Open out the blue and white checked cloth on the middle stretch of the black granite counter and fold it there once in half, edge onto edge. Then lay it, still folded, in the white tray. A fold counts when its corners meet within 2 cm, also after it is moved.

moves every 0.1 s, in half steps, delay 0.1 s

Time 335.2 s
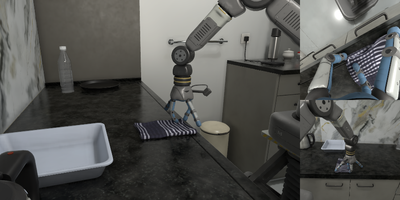C516 R527572441499600499413499451024t500481623i596500609m500518623r404500609e575471419

Rt500506500m500495500
Rt500506500m500495500
Rt500506500m500495500
Rt500506500m500494500
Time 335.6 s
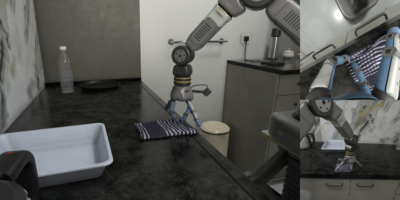C516 R527572441499600499413499451012t500488624i596500609m500513623r404500609e575471419

Rt500506500m500494500
Rt500506499m500494499
Rt500506499m500493499
Rt500507499m500491501
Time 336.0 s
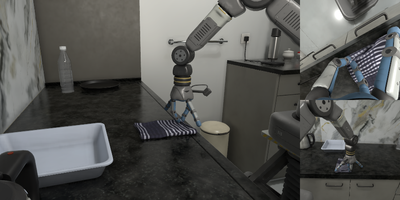C516 R527572441499600499413499451001t500494624i596500609m500509624r404500609e575471419

Rt500504498m500492500
Rt500511494i499500501m500487492r502500501
Rt500517491i495500504m500480487r505500504
Rt500519489m500477484r505500504
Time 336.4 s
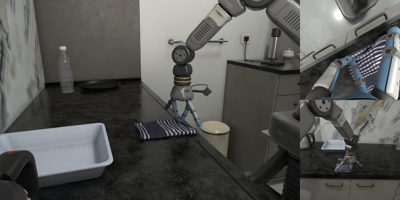C516 R527572441499600499413498451000t500494626i596500609m500507627r404500609e575471419

Rt500517490i495500504m500476485r505500504
Ri495500504r505500504
Ri495500504r506500504
R502496501i494500504r506500504
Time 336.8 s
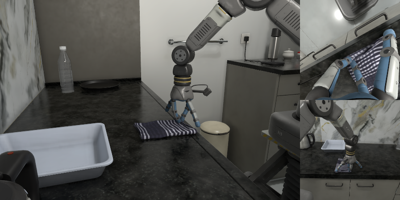C516 R527572441499600499413499451000t500496625i590500613m500508627r410500613e575471419

R500490500i494500504r506500504
R498478493i494500504r506500503
R496466488i494500503r506500503
R495462485501500498500i495500503r506500503
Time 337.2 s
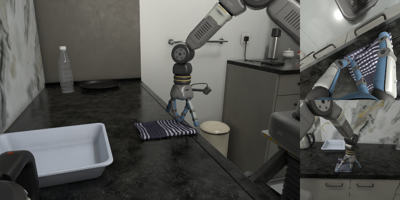C516 R527570440499600499413499451000t500496625i584500618m500508627r417500618e576470418

R495466485
R497478490i496500502r504500502
Ri498500501
hold
